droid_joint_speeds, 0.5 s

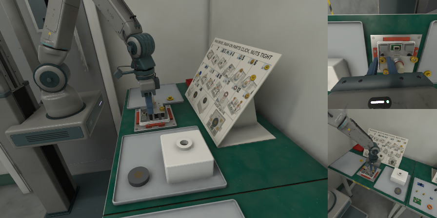R joints -11 23 -40 123 23 41 -49, 432 -160 73, 0 0 -100, -9 100 0, 26. Torso joints 448. Base. Camera 447 -750 376, 6 88 -47, 99 -11 -9

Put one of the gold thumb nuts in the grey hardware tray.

[-0.37, 0.19, -0.50, 0.01, 0.39, 0.12, 1.72, 0.77, -0.001, 0.000, 0.000, 0.000]
